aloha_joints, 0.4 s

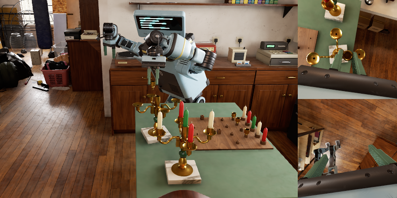R joints 157 83 -91 127 -63 115 -130, 320 -388 234, 0 0 -100, 0 -100 0, 110. L joints -31 127 85 78 77 -103 -108, 595 463 301, 30 34 -89, 79 -61 3, 24. Torso joints 367. Base. Camera 1361 1377 702, -58 -72 -38, -78 63 1
[-0.534, 2.223, 1.485, 1.368, 1.349, -1.805, -1.884, 0.22, 2.746, 1.457, -1.585, 2.223, -1.095, 2.014, -2.266, 1.00, 0.367, 0.000, 0.000, 0.000]

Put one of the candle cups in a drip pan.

[-0.600, 2.429, 1.479, 1.105, 1.339, -1.750, -2.005, 0.00, 2.748, 1.456, -1.583, 2.223, -1.093, 2.015, -2.264, 1.00, 0.366, 0.000, 0.000, 0.000]
